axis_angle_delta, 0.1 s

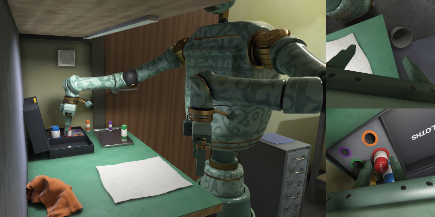R 564 -468 68, 15 -5 -99, 31 95 0, 42. L 347 250 128, 1 -1 -100, 55 84 0, 110. Base. Camera 764 761 404, -50 -85 -19, -86 50 3

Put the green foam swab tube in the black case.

right position: 0.0 0.0 0.3; rotation: 0.91 -0.02 -0.42 0.1
left position: 0.0 0.0 0.0
base: 0.0 0.0 0.0
